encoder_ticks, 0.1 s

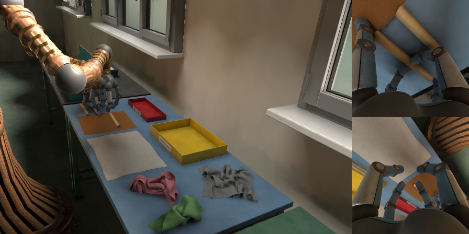R joints 71 60 -109 129 55 -95 -28, 469 -242 219, 0 0 -100, 0 100 0, 54, tips 0 -37 179, 36 0 179, 0 36 179, -36 0 179. L joints 70 44 -112 98 41 -80 39, 541 259 9, 0 -1 -100, -100 5 0, 15, tips 0 17 162, 129 0 171, 0 -18 163, -130 0 170. Torso joints 546. Base. Camera 49 -1652 808, 48 78 -40, 87 -50 6
2859,2732,803,3518,2676,965,1724,54,0,-37,179,36,0,179,0,36,179,-36,0,179,2841,2552,769,3161,2515,1140,2496,15,0,17,162,129,0,171,0,-18,163,-130,0,170,546,0,0,2048

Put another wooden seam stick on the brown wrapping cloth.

2859,2733,802,3519,2675,964,1725,54,0,-37,179,37,0,179,0,37,179,-37,0,179,2836,2558,775,3178,2515,1116,2509,1,0,15,161,132,0,168,0,-13,160,-125,0,173,546,0,0,2048
